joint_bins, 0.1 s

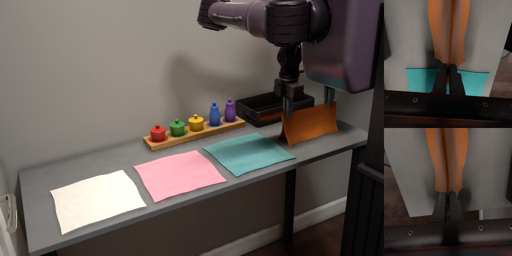R joints 81 58 -103 128 -77 -16 72, 330 -206 113, 0 0 -100, 100 -6 0, 5. L joints 91 8 -110 107 -71 -5 95, 342 -21 112, 0 0 -100, -100 6 0, 5. Torso joints 794. Base. Camera -655 836 646, 83 -39 -41, -45 -89 -7

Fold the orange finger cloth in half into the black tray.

139 129 124 131 127 134 130 11 136 127 128 132 129 131 133 10 128 128 128 128
